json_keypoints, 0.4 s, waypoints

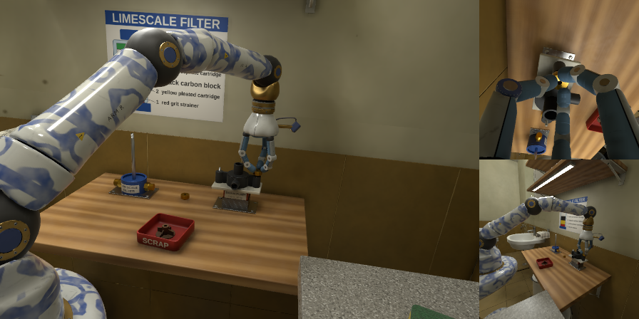R 513 -386 123, -1 0 -100, -88 48 1, 12, tips 0 -11 144, 16 -2 144, -9 13 145. Base. Camera -298 -274 414, 95 -7 -32, -5 -100 7
{"arm": {"points": [514.2, -386.0, 243.3, 527.4, -394.0, 123.2, 499.0, -378.5, 123.4], "thumb": [0.0, -11.0, 143.7], "index": [16.2, -2.5, 144.1], "middle": [-8.6, 12.5, 144.9]}, "base": [0.0, 0.0, 0.000]}

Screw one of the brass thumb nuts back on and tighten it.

{"arm": {"points": [513.6, -385.8, 245.3, 535.1, -390.7, 125.1, 489.8, -381.4, 125.5], "thumb": [0.0, -22.1, 146.7], "index": [21.6, 7.4, 146.5], "middle": [-17.9, 13.1, 146.9]}, "base": [-0.1, 0.0, 0.000]}
